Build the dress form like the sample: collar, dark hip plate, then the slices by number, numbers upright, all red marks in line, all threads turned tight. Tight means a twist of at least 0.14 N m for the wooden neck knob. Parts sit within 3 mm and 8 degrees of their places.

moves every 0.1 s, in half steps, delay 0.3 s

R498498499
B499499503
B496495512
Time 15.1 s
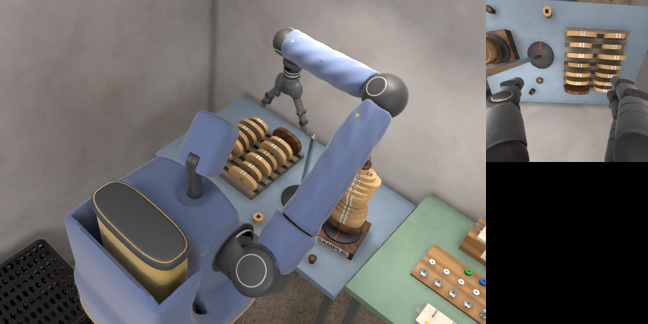C546 R561819617500600500427500568152t500408677i515590678m485590678e608711518

B493490523
B489485535
B486481546
B484477555
R496498500 B481473563
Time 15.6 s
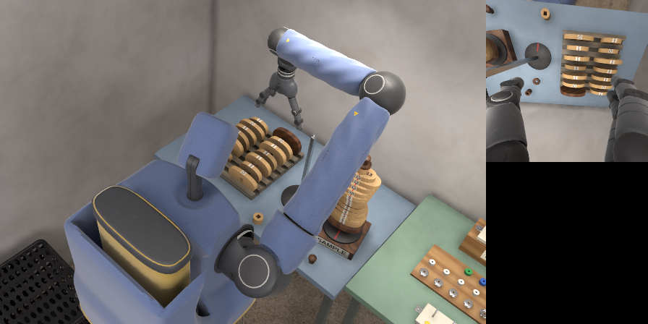C546 R554819617500600500423500564152t500408677i515590678m485590678e607712520

B479470570
B478467576
B478466579
B477466579
B477466579
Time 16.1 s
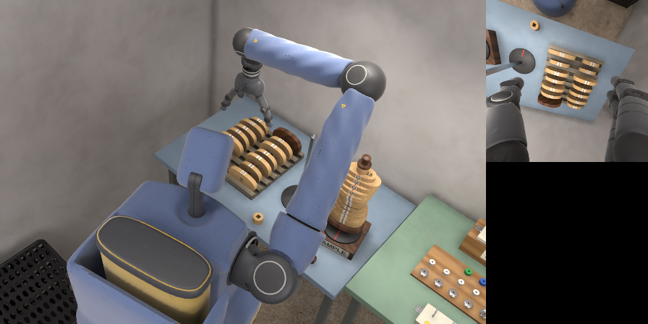C546 R522819614500600499411500545152t500408677i515590678m485590678e596712530

B478467576
B479469572
B480472566
B483475558
B486479549
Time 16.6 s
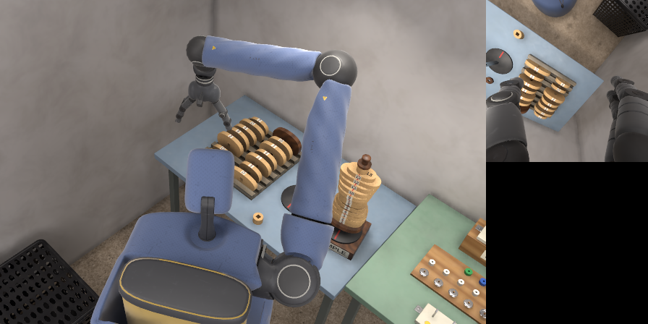C546 R484819600500600499402500518152t500408677i515590678m485590678e578711541

B488484538
B491489527
B495494515
B499499507
B501503507
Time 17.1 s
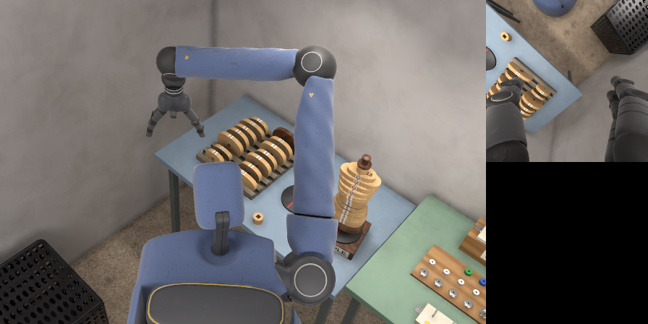C546 R463819585500600500400500500152t500408677i515590678m485590678e565712545

B502507514
B503512522
B503516530
B504520538
B504524546
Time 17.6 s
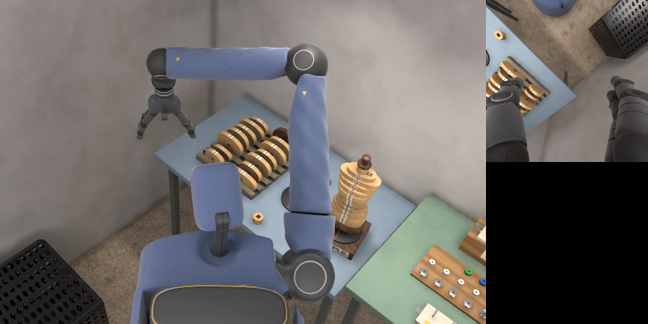C546 R454819583500600499400500495152t500408677i515590678m485590678e559712546

R499498497 B505528553
B505531559
B506534565
B506537570
B506539575
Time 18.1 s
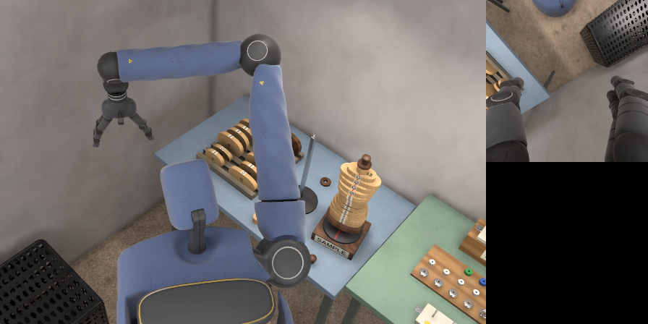C546 R415819573500600499402500479152t500408677i515590678m485590678e527712554

B506541578
B507542581
B507544583
B506545585
B506545585
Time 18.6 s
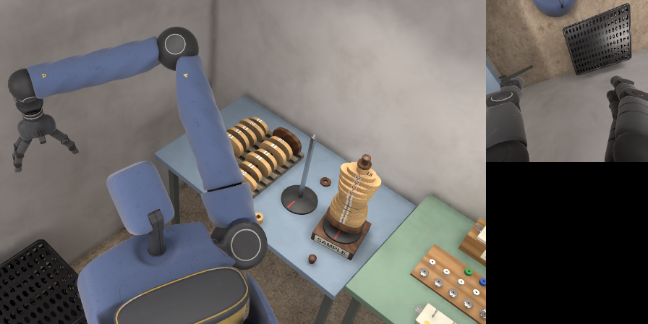C546 R356819544500600499412500453152t500408677i515590678m485590678e471711556

B506544585
B507543584
B507542581
B506541578
B506540575
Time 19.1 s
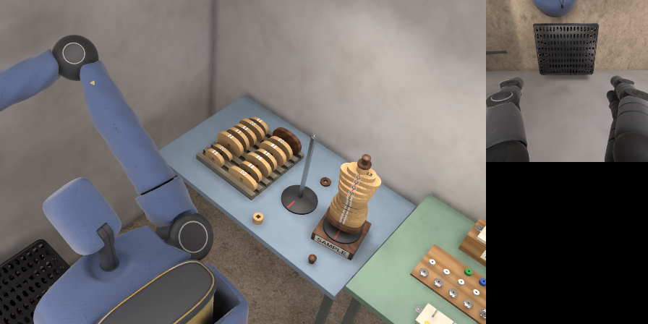C546 R300819492501600500430500428152t500408677i515590678m485590678e406711539

B506537571
B505534566
B505531559
B505528553
B504524546
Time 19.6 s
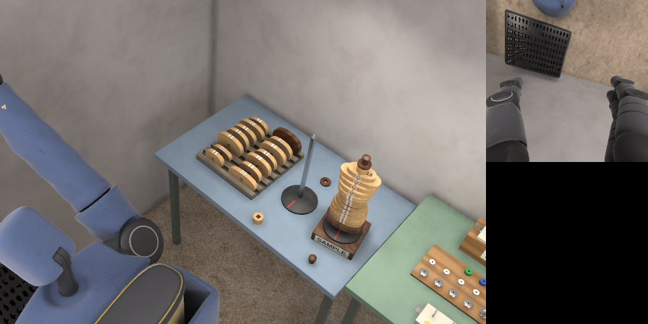C546 R267819433501600500453500412152t500408677i515590678m485590678e354711507

B504521539
B503517532
B502512524
B502508516
hold
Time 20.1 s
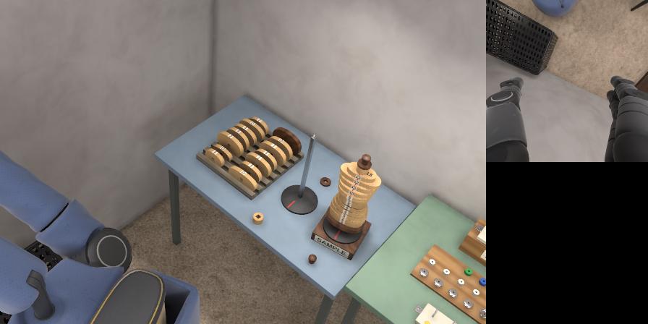C546 R254819392501600500469500405152t500408677i515590678m485590678e326711478

hold
hold
hold
hold
hold
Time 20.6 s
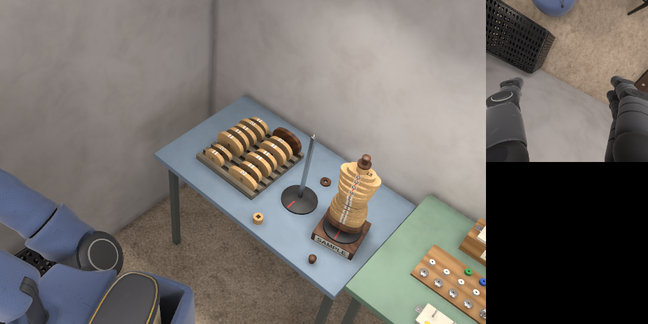C546 R253819383501600500473500404152t500408677i515590678m485590678e319711469

R507498522495504502500t500506500i500494500m500494500
R513496550490508503500t500512500i500488500m500488500e517512582
R518496580485512505500t500511500i500489500m500489500e538510618
R524496593481514505500t500509499i500490499m500490499e548518641
R525494600478514507500t500507499i500489499m500489499e556532655
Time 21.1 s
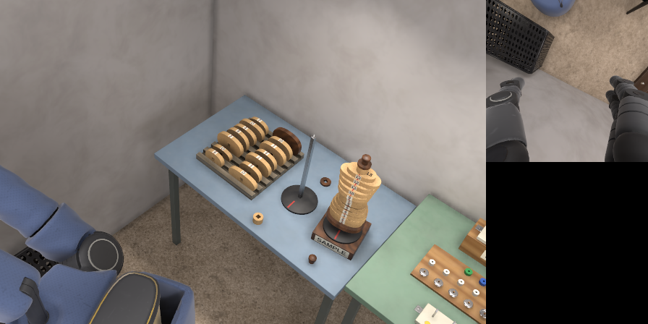C546 R253819386500600498471498404151t500412677i515586679m485586679e320712473

R524496599478514507500t500506500i500489500m500489500e561544652
R524496597481514505500t500506500i500488500m500488500e566550644
R526496598481514505500t500507500i500487500m500487500e574552636
R531496598481514505500t500508500i500488500m500488500e581556633
R536496600481514505500t500508500i500488500m500488500e591560625
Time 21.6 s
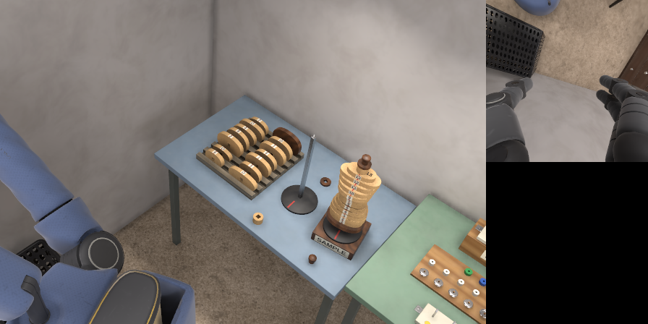C546 R259819411492598480460479411118t500426677i515567678m485567678e334718509

R539496599481514504500t500509500i500488500m500488500e600560618
R544496597481514504500t500509500i500488500m500488500e605564610
R547496595481512504500t500510500i500488500m500488500e611566601
R547496595481512504500t500510500i500488500m500488500e616570593
R547496595483512504500t500510500i500495500m500495500e620572583
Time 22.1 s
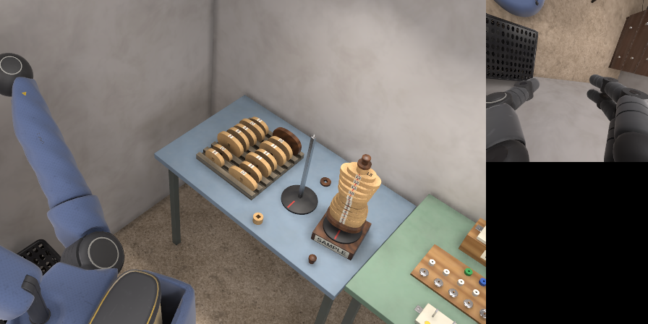C546 R268818438484592465450461422087t500439677i515548678m485548678e357732543

R550496597483512504500t500512500i500496500m500496500e624576574
R555496596482512502500t500512500e627578566
R560496594482512502500t500501500e630582557
R563498591484510502500t500505499i500493499m500493499e628582546
R566498590486508503500t500505500i500499500m500499500e626580534
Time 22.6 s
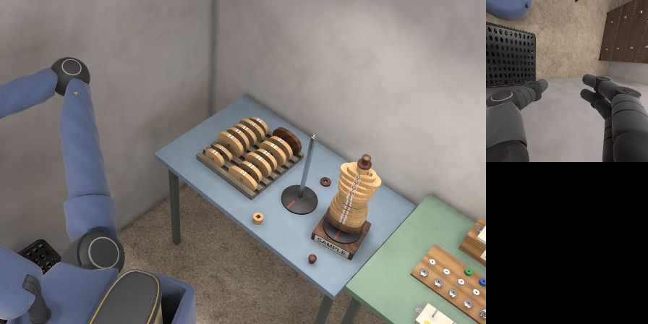C546 R280817464475584452444447436059t500455677i515537678m485537678e389750567

R566496590487508501500t500507499i500497499m500497499e625578527
R567496588485510501500t500511498i500494499m500494499e620580517
R567496586485510501500t500501500i500502500m500502500
R570498585487508501500i500504501m500504501
R573498582489506500500
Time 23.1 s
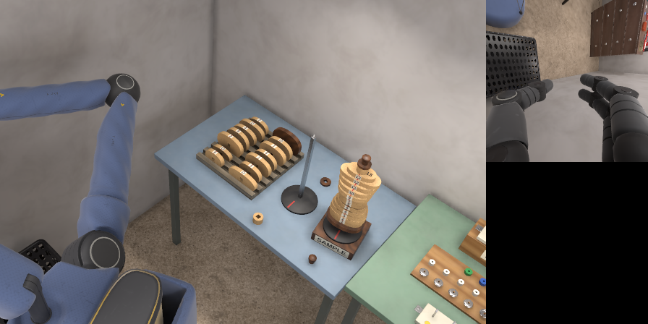C546 R297816489468575443440437451046t500464676i515532677m485532677e423771578

R576498581489506500500
R576498579489506500500
R579496578489504500500
R580498576490504498500t500499500
R580498576488504498500e559560482
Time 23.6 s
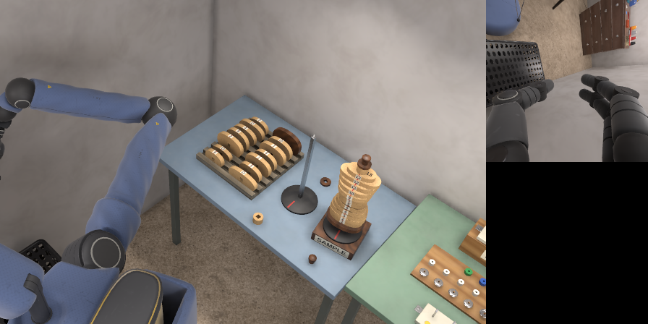C546 R316816512462567436438430464048t500464676i515535678m485535678e452793578

R576498568490502498500
R556496550494502500500
R534498528
R524496516499500497500
R522496515
